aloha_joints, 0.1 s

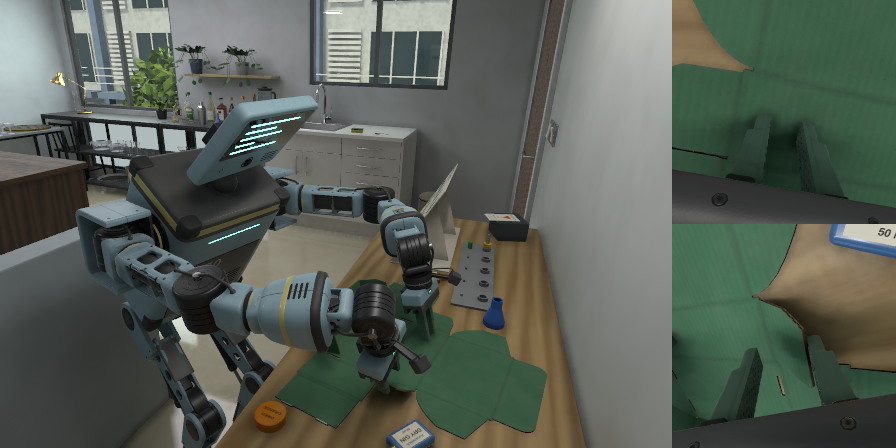R joints 123 9 -77 37 102 -87 23, 693 -74 51, -3 41 -91, 8 -91 -41, 40. L joints 127 25 -94 75 80 -78 55, 672 155 17, 27 2 -96, 7 -100 0, 24. Torso joints 299. Base. Camera 992 -672 614, -55 76 -35, 80 59 2
[2.211, 0.442, -1.642, 1.315, 1.399, -1.370, 0.967, 0.22, 2.139, 0.150, -1.351, 0.639, 1.772, -1.510, 0.400, 0.36, 0.299, 0.000, 0.000, 0.000]

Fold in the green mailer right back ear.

[2.197, 0.438, -1.647, 1.307, 1.400, -1.360, 0.964, 0.22, 2.167, 0.098, -1.340, 0.597, 1.771, -1.527, 0.417, 0.36, 0.299, 0.000, 0.000, 0.000]
